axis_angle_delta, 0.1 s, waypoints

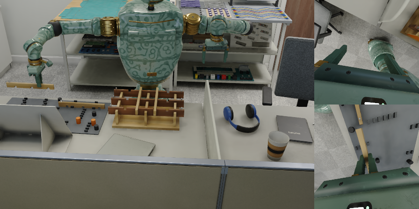R 331 -625 140, 0 0 -100, 98 -20 0, 11. L 333 326 234, 0 0 -100, 0 -100 0, 110. Base. Camera 2011 -216 1007, -84 11 -52, 13 99 1

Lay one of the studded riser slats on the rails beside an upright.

right position: 0.8 3.8 3.0; rotation: 0.05 0.09 0.99 5.0; gripper: 0.0
left position: 0.0 0.0 0.0; rotation: -0.53 -0.27 -0.81 0.1
base: 0.0 0.0 0.0
